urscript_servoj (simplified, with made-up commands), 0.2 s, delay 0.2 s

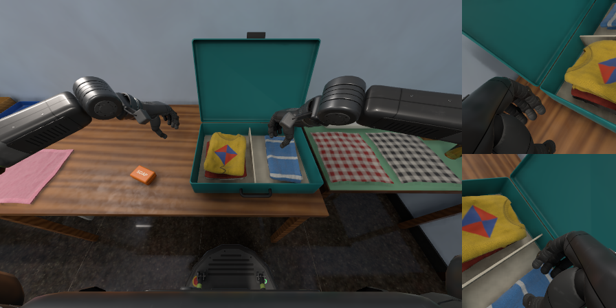R joints 109 55 -102 123 70 -60 51, 453 -155 222, 0 0 -100, 91 41 0, 36, tips 15 21 124, 21 72 126, 4 73 126, -12 73 122, -27 75 109. L joints 84 63 -76 112 74 -57 21, 507 217 212, 8 -5 -100, -86 51 -9, 37, tips 15 -21 124, 21 -72 125, 4 -73 125, -13 -73 122, -28 -76 110. Torso joints 265. Base. Head 0 48. Camera 102 -2 588, 62 0 -78, 0 -100 0
right: servoj([1.9078, 0.9602, -1.7733, 2.1446, 1.2295, -1.0510, 0.8847])
right: rq_move(160)
right: set_thumb([0.015, 0.021, 0.124])
right: set_index([0.021, 0.072, 0.126])
right: set_middle([0.004, 0.073, 0.126])
right: set_ring([-0.012, 0.073, 0.122])
right: set_little([-0.027, 0.075, 0.109])
left: servoj([1.4703, 1.0926, -1.3225, 1.9529, 1.2875, -0.9956, 0.3747])
left: rq_move(157)
left: set_thumb([0.015, -0.021, 0.124])
left: set_index([0.021, -0.072, 0.125])
left: set_middle([0.004, -0.073, 0.125])
left: set_ring([-0.013, -0.073, 0.122])
left: set_little([-0.028, -0.076, 0.110])
set_torso([0.265])
set_base([0.000, 0.000, 0.0000])
set_head([0.0006, 0.8374])

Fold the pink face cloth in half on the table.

right: rq_move(159)
right: set_middle([0.004, 0.072, 0.126])
right: set_little([-0.027, 0.074, 0.109])
left: servoj([1.4705, 1.0931, -1.3222, 1.9521, 1.2890, -0.9955, 0.3730])
left: set_little([-0.027, -0.076, 0.109])
set_base([-0.002, 0.030, -0.0001])
